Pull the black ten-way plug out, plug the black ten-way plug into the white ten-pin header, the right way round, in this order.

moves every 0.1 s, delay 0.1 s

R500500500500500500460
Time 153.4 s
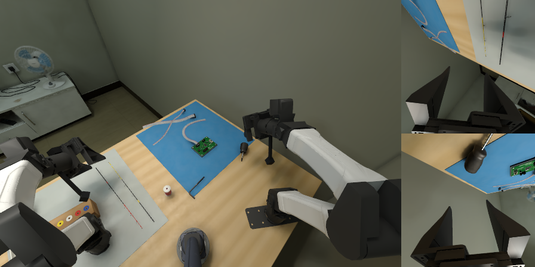C548 R559633368482565574406511467075 L405632330517561578415549481075

R491499500499498500460
R478498500497496501466 L500500500
R462497500496494501500
R452497499495493501500
R447499499494492500500
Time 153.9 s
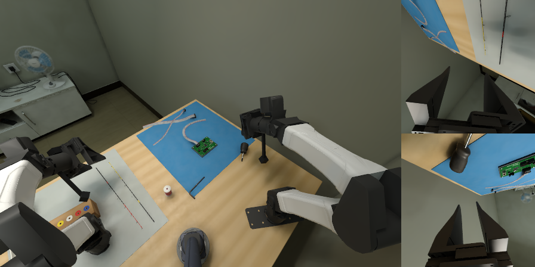C548 R548636372476568570408508461035 L404635334517561578415549481075

R445500500494492500500
R444503500494492499500
R444505498493492499500
R444508498493492498500
R445511499493491498500
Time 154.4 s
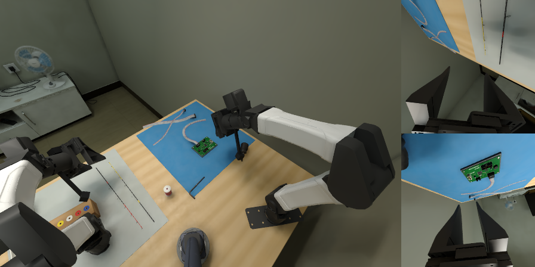C548 R521637372467575558415504447035 L404635334517561578415549481075

R448516499493489498500
R452522499492488497500
R464522498492489496500
R479519499494492497500
R493512499497495498500
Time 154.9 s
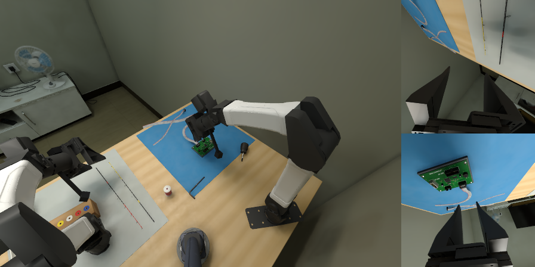C548 R499645371462583542426500433035 L404635334517561578415549481075

hold
hold
R498500501
hold
R498500500500500500493 L500500500
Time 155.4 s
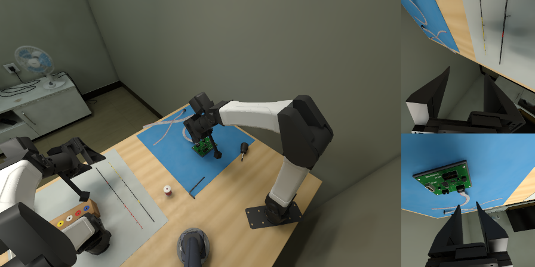C548 R498647371462584539428500431035 L404635334517561578415549481075

R500503503
R502507508500499498500
R502514509499498497500
R503520508499498497500
R504521506499499497500
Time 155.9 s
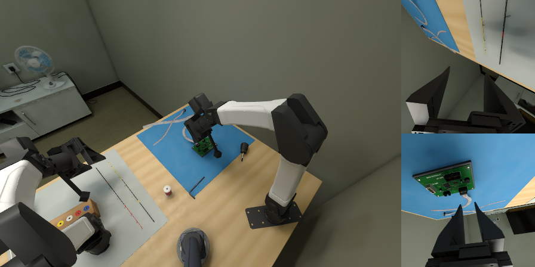C548 R499651373464585538429502430028 L404635334517561578415549481075

R502518504
R501514502
R501511501
R501507500
R501504500
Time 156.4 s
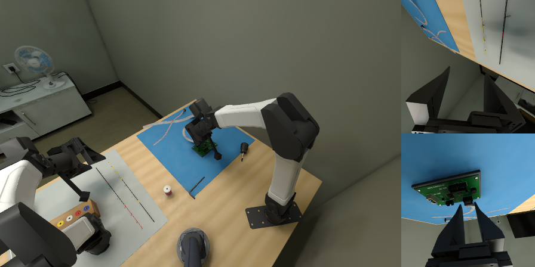C548 R499657375465586538429503429028 L404635334517561578415549481075

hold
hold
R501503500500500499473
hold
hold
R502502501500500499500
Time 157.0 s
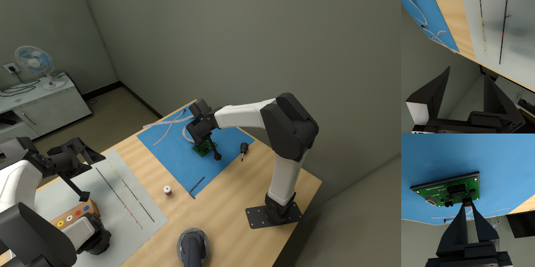C548 R499658375465586538429502429016 L404635334517561578415549481075

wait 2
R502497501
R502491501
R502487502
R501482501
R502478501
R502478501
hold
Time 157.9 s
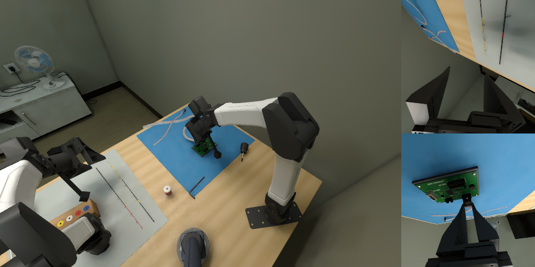C548 R499653375466586537430502429016 L404635334517561578415549481075

R502496499
hold
hold
R501500502499505499500
R501500502497511499500
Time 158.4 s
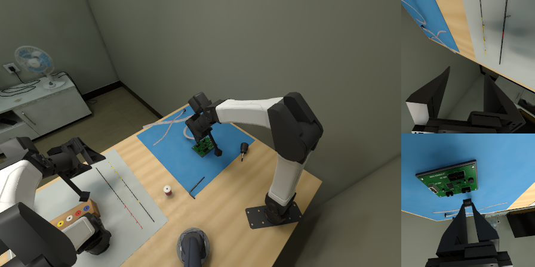C548 R499651374466586537430503429016 L404635334517561578415549481075

R503500503495516499500
R505500503495518498500
R506501502495518498500
R507501502496519498500
R507500502496519498500
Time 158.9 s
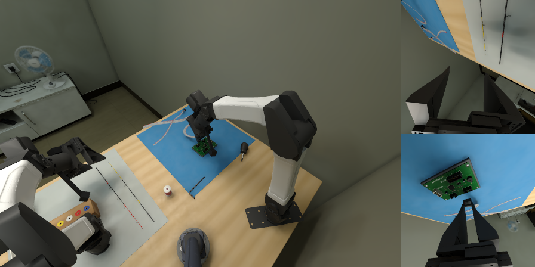C548 R501650376477590538414500449016 L404635334517561578415549481075

R508499503497519498500
R508500504498519498500
R508500504498519498500
R508500504498520498500
R509500504499520497500
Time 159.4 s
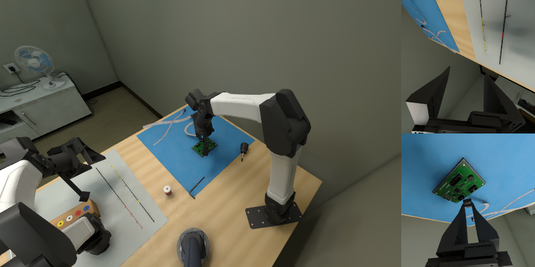C548 R504650376492592538402501478016 L404635334517561578415549481075

R510500504500520497500
R510500504501519497500
R509500504501519498500
R509501504502519498500
R509501504502520498500
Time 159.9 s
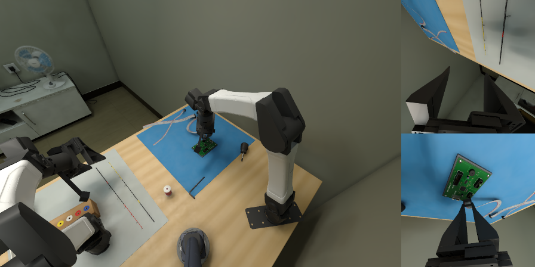C548 R509650378509592538401505511016 L404635334517561578415549481075

R509501504503520497500
R509501504504519497500
R510501504504518497500
R508502503505518497500
R506502502506518497500
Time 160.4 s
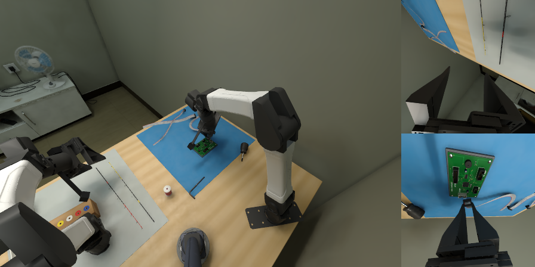C548 R513650379525589537410507543016 L404635334517561578415549481075

R507503502506518497500
R506504502506517497500
R503504501506513498500
R501504501504509498500
R501505500502505499500
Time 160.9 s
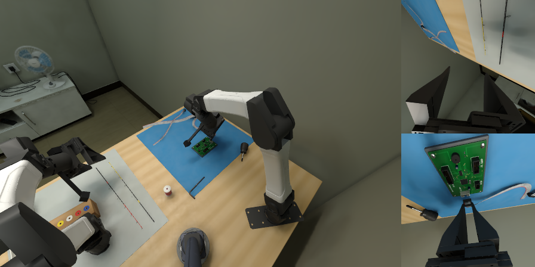C548 R516652380539584537426505567016 L404635334517561578415549481075

R501508500
R501507500
R500505500
hold
hold
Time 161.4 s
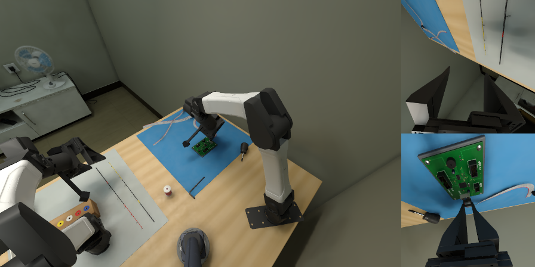C548 R516654380541583537429504570016 L404635334517561578415549481075

hold
R502502499500500499500
R503502498
hold
R500502500
R499503499
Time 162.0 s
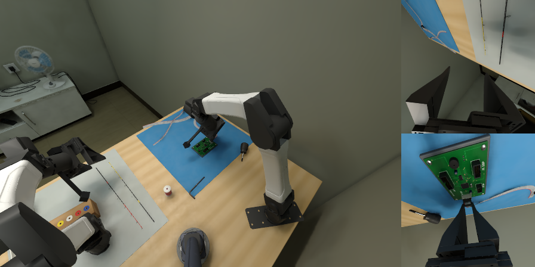C548 R517654380542583537429505570016 L404635334517561578415549481075

R498504498
hold
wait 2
R499511498499499500500
R498520496497498500500
R499528494496499500500
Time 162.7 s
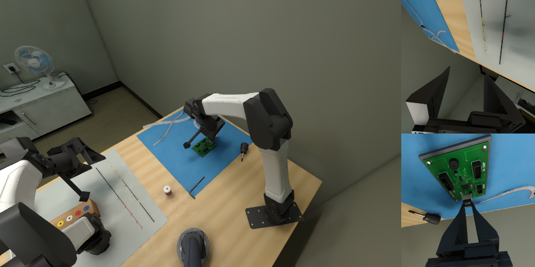C548 R517655380542583537428505569016 L404635334517561578415549481075

R499536493495500500500
R499543491494501500500
R500548490492501500500
R500547490
hold
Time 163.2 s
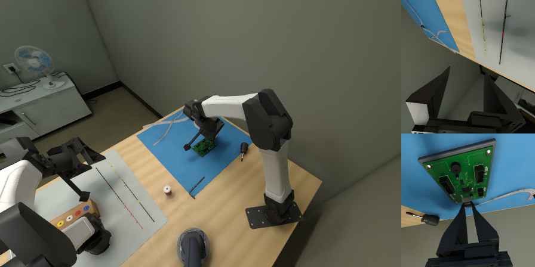C548 R517657380542582539427505568016 L404635334517561578415549481075

hold
R499530492493502501500
R498515495495502501500
R497503498497501502500
R497493500498501502500
R496491500499501502500
hold
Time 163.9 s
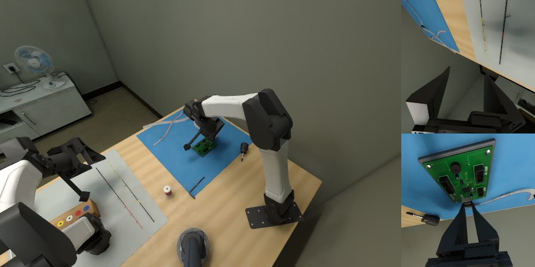C548 R517656380542582538428505569016 L404635334517561578415549481075

R497495501
R498499499499500501500
R498499499
hold
hold
R498499498499500501520
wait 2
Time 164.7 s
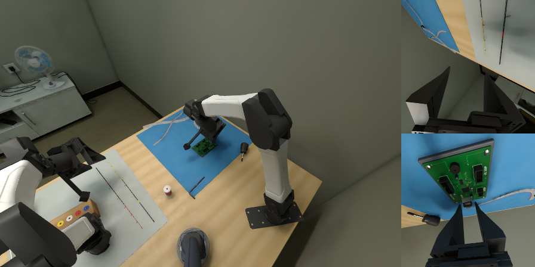C548 R516656380542583538428505569036 L404635334517561578415549481075

R499499499
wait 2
R499491500501500501539
R500481501502500501500
R501472498505500502500
R502467495507500504500
R505466492509500506500
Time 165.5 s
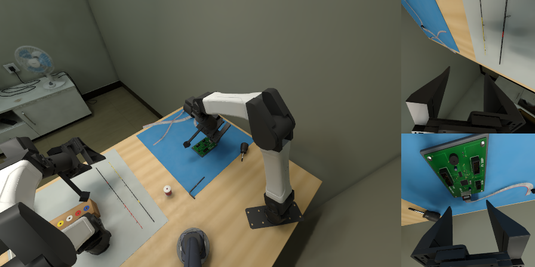C548 R517651380541582540428502569075 L404635334517561578415549481075

R507468489510500507500
R508477488509500506500
R507485491506500504500
R504493494504501502500
R502496497
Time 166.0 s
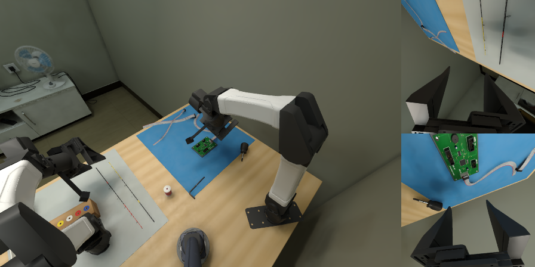C548 R519638376533579552429485568075 L404635334517561578415549481075

R501498499501500500500
hold
R499499499
hold
hold
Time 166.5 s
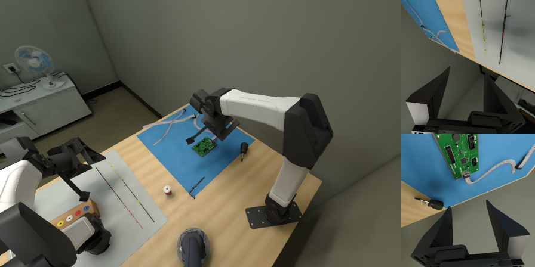C548 R520637375532579552429484569075 L404635334517561578415549481075

hold
hold
hold
hold
hold
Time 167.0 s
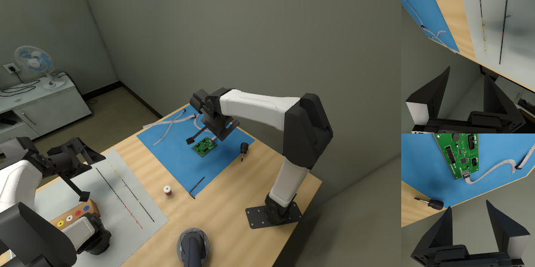C548 R520637375532579552429484569075 L404635334517561578415549481075

done
